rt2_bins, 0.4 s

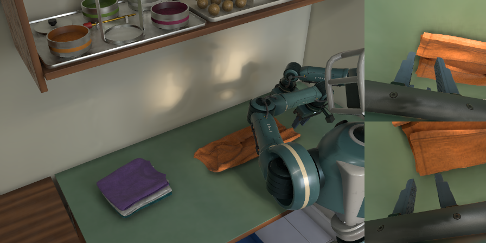R 612 -82 70, 20 11 -97, -22 97 7, 33. L 496 -118 69, 35 13 -93, -21 98 6, 34. Base. Camera -629 706 1075, 77 -23 -59, -31 -95 -4

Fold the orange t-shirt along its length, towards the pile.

0 128 128 128 128 128 128 180 128 128 128 128 126 128 177 128 129 128
